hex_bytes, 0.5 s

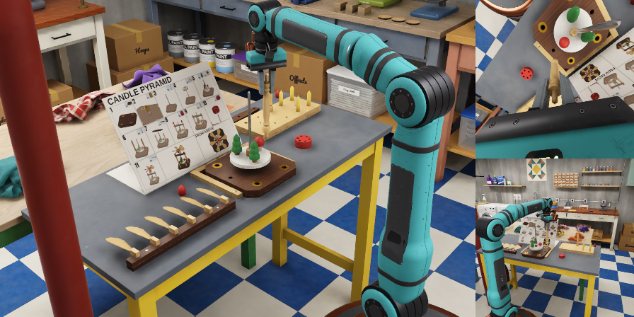R 67 665 1630, 0 100 1, -96 0 -29, 20. Base. Camera 904, -1 48 88, 100 3 0

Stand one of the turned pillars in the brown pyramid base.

8B1800960800800800FFF800800800
